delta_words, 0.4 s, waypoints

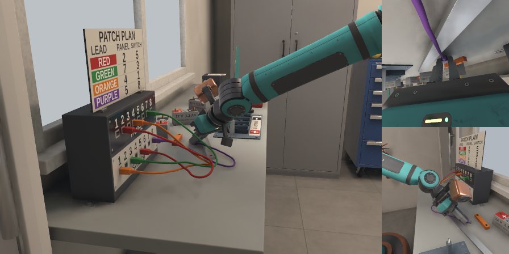R 10 330 1013, -47 69 55, -76 0 -65, 14. Camera 349, -1 27 96, 100 2 0

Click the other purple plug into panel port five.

R right 2 up 20 near 7 ccw 1 close 14
